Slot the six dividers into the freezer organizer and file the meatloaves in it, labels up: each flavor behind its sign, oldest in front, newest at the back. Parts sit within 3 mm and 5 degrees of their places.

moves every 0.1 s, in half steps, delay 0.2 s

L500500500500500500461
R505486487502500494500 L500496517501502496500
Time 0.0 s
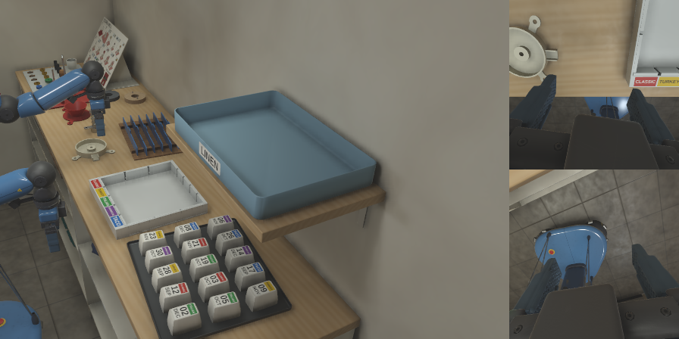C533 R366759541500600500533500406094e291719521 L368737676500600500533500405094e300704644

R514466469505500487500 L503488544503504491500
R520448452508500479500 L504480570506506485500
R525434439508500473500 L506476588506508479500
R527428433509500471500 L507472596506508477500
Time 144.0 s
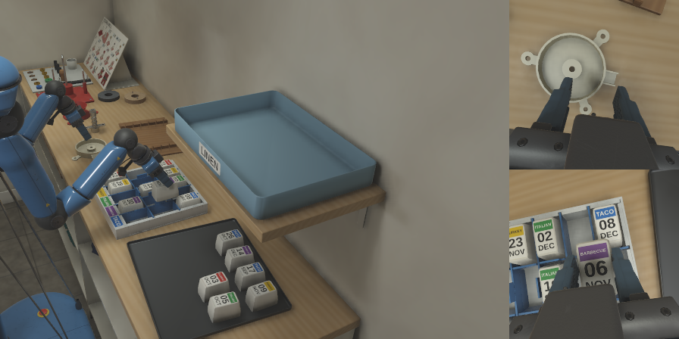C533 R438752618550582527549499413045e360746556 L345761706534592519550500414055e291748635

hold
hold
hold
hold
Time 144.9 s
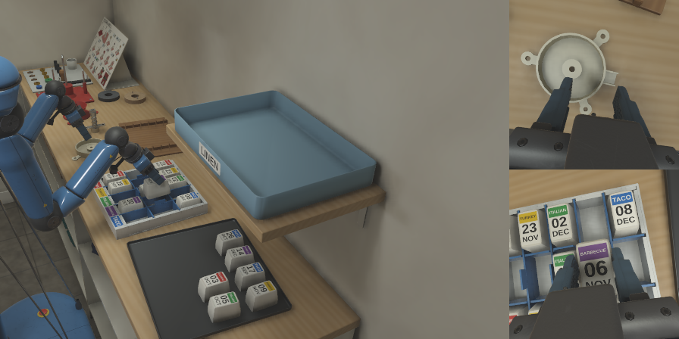C533 R432755621549582528550500413045e356747554 L345761706534592519550500414055e291748635

R498548499
R498532499
R498514499
hold
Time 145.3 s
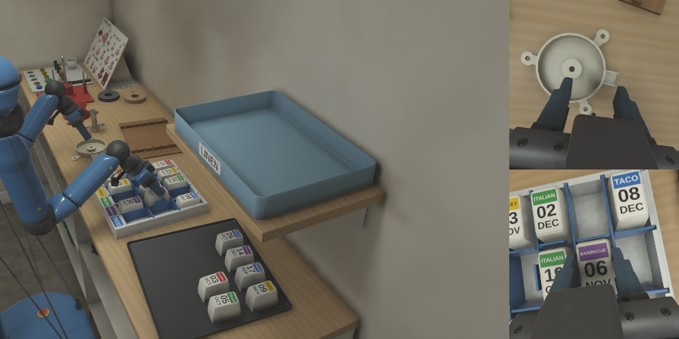C533 R432767621549582528550500413045e353748550 L345761705534592519550500414055e291748635

hold
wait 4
R501498498
hold
R500498500
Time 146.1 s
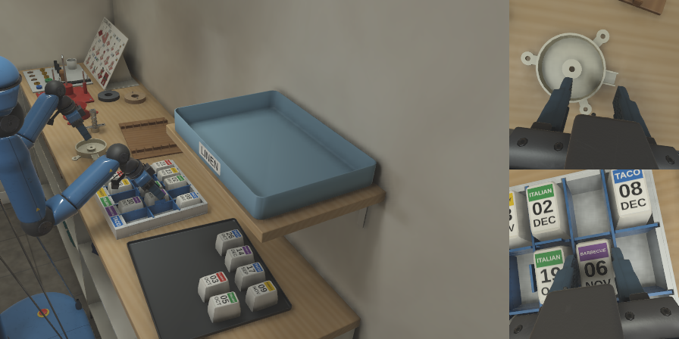C533 R432769621549582528550500413045e352748549 L345761705534592519550500414055e291748635

hold
R500498500500500500506
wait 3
R498498499
hold
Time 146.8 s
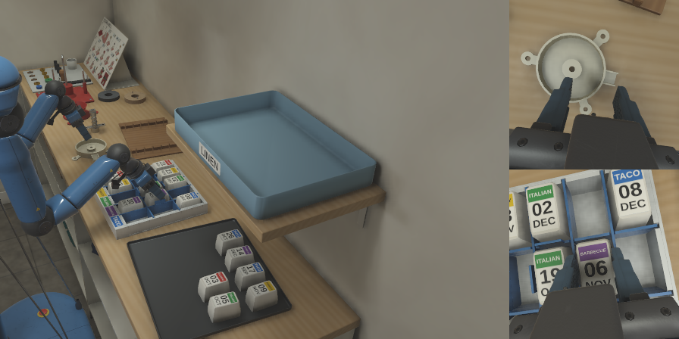C533 R432769621549582528550500413045e352748550 L345761705534592519550500414055e291748635

R500486496
R506460490
R519456469499500502506
R537474436
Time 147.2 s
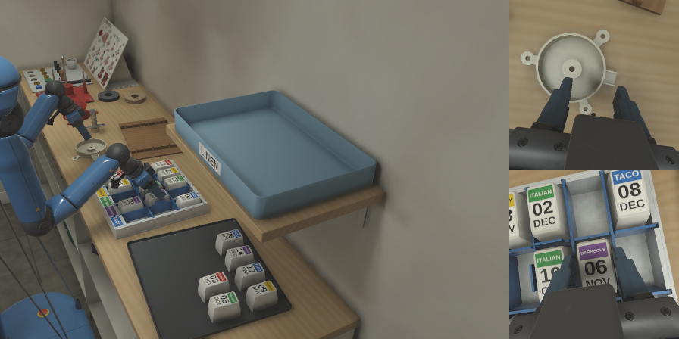C533 R432767621549582528550500413051e352748550 L345761705534592519550500414055e291748635

R550492414498502503500
R553500406
R556502405498502503500
R555502407498502503500
